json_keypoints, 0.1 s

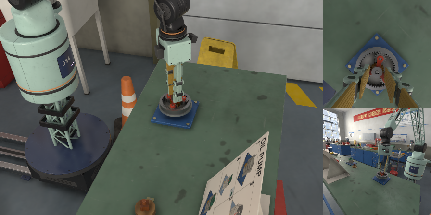R 734 -241 102, 0 0 -100, 60 -80 0, 38. Camera 1037 -1242 952, -25 71 -66, 95 29 -5
{"arm": {"points": [734.1, -240.9, 222.0, 716.8, -217.6, 102.0, 751.2, -264.1, 102.0]}}

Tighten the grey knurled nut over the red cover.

{"arm": {"points": [732.9, -240.5, 264.0, 709.2, -208.3, 144.0, 756.8, -272.5, 144.0]}}
